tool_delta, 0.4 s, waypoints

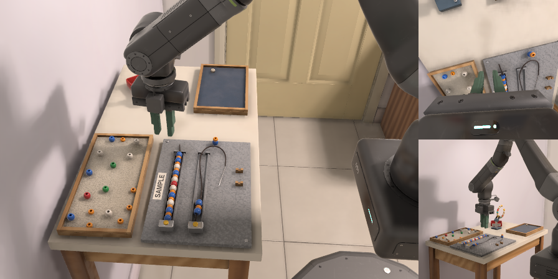R -103 585 707, 0 100 0, 98 0 -22, 20. Base. Camera 637, 0 66 75, 100 0 0

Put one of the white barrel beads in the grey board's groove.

R486435510501500500500 B500500500
